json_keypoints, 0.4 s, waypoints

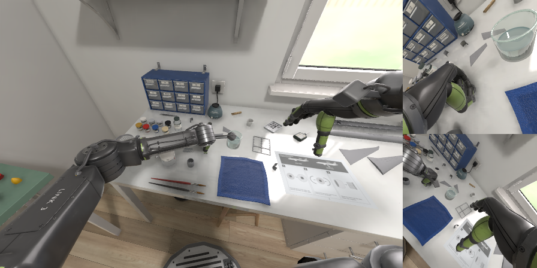R 328 -327 248, 0 0 -100, 100 0 0, 96, tips 15 -12 123, 21 106 124, 4 106 125, -13 107 122, -28 104 102. L 528 -97 0, 1 1 -100, -100 9 0, 0, tips 17 -37 106, 19 -50 107, 6 -44 68, -10 -41 60, -21 -40 54. Base. Camera 103 -15 501, 73 -11 -68, -15 -99 0
{"right": {"points": [328.6, -327.7, 368.5, 270.3, -327.4, 248.6, 386.3, -327.4, 248.3], "thumb": [14.9, -12.0, 123.1], "index": [21.1, 105.7, 124.2], "middle": [3.9, 106.3, 125.3], "ring": [-12.5, 106.7, 121.6], "little": [-28.2, 104.4, 102.2]}, "left": {"points": [527.7, -97.7, 119.9, 518.4, -95.7, -0.2, 538.3, -97.5, -0.1], "thumb": [17.5, -37.0, 106.0], "index": [19.4, -49.8, 107.1], "middle": [6.5, -43.6, 67.8], "ring": [-10.3, -41.0, 60.2], "little": [-21.4, -40.1, 54.4]}, "base": [0.0, 0.0, 0.000]}

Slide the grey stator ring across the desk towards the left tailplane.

{"right": {"points": [328.5, -327.4, 368.5, 270.3, -327.3, 248.6, 386.3, -327.3, 248.4]}, "left": {"points": [527.7, -97.7, 120.9, 513.5, -95.2, 0.8, 543.2, -98.0, 0.9], "thumb": [16.9, -24.9, 105.9], "index": [17.4, -64.9, 107.6], "middle": [6.5, -43.6, 69.3], "ring": [-10.3, -41.0, 61.7], "little": [-21.4, -39.6, 55.9]}}
